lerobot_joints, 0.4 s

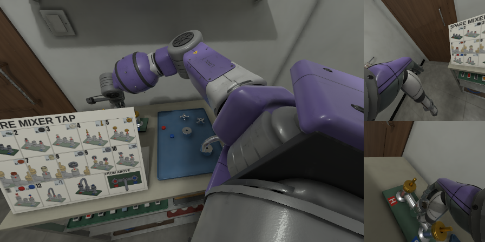R joints 126 46 -123 81 63 -54 78, 639 -328 91, -1 -1 -100, 88 -47 0, 41, tips 15 19 124, 24 75 125, 6 76 125, -10 40 66. L joints 101 80 -39 131 84 -95 47, 401 291 319, 0 0 -100, -100 0 0, 96, tips 15 12 123, 21 -106 124, 4 -106 125, -13 -107 122. Torso joints 444. Base. Head -60 43. Camera 123 -72 485, 37 -64 -68, -86 -51 0
{"right_j1.pos": 126.1, "right_j2.pos": 45.9, "right_j3.pos": -122.9, "right_j4.pos": 80.7, "right_j5.pos": 63.2, "right_j6.pos": -53.6, "right_j7.pos": 78.2, "right_grip.pos": 43, "right_thumb_x.pos": 14.8, "right_thumb_y.pos": 18.9, "right_thumb_z.pos": 124.2, "right_index_x.pos": 24.1, "right_index_y.pos": 75.2, "right_index_z.pos": 125.3, "right_middle_x.pos": 6.0, "right_middle_y.pos": 75.5, "right_middle_z.pos": 125.4, "right_ring_x.pos": -9.9, "right_ring_y.pos": 40.3, "right_ring_z.pos": 66.0, "left_j1.pos": 100.9, "left_j2.pos": 79.7, "left_j3.pos": -39.4, "left_j4.pos": 130.6, "left_j5.pos": 84.3, "left_j6.pos": -95.3, "left_j7.pos": 47.1, "left_grip.pos": 100, "left_thumb_x.pos": 15.1, "left_thumb_y.pos": 12.0, "left_thumb_z.pos": 123.1, "left_index_x.pos": 21.1, "left_index_y.pos": -105.7, "left_index_z.pos": 124.2, "left_middle_x.pos": 4.0, "left_middle_y.pos": -106.2, "left_middle_z.pos": 125.3, "left_ring_x.pos": -12.5, "left_ring_y.pos": -106.9, "left_ring_z.pos": 121.5, "t1.pos": 444.4, "forward.pos": 0.0, "left.pos": 0.0, "turn_left.pos": 0.0, "pan.pos": -59.5, "tilt.pos": 42.5}

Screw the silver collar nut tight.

{"right_j1.pos": 126.2, "right_j2.pos": 46.7, "right_j3.pos": -122.9, "right_j4.pos": 80.8, "right_j5.pos": 63.9, "right_j6.pos": -51.9, "right_j7.pos": 75.7, "right_grip.pos": 24, "right_thumb_x.pos": 14.9, "right_thumb_y.pos": 24.0, "right_thumb_z.pos": 124.2, "right_index_x.pos": 23.4, "right_index_y.pos": 71.6, "right_index_z.pos": 124.5, "right_middle_x.pos": 6.0, "right_middle_y.pos": 71.5, "right_middle_z.pos": 124.7, "right_ring_x.pos": -9.9, "right_ring_y.pos": 40.3, "right_ring_z.pos": 66.5, "left_j1.pos": 100.9, "left_j2.pos": 79.6, "left_j3.pos": -39.4, "left_j4.pos": 130.6, "left_j5.pos": 84.2, "left_j6.pos": -95.4, "left_j7.pos": 47.0, "left_grip.pos": 100, "left_thumb_x.pos": 15.1, "left_thumb_y.pos": 12.0, "left_thumb_z.pos": 123.1, "left_index_x.pos": 21.1, "left_index_y.pos": -105.7, "left_index_z.pos": 124.2, "left_middle_x.pos": 4.0, "left_middle_y.pos": -106.2, "left_middle_z.pos": 125.3, "left_ring_x.pos": -12.5, "left_ring_y.pos": -106.9, "left_ring_z.pos": 121.5, "t1.pos": 444.2, "forward.pos": 0.0, "left.pos": 0.0, "turn_left.pos": 0.0, "pan.pos": -59.4, "tilt.pos": 42.5}
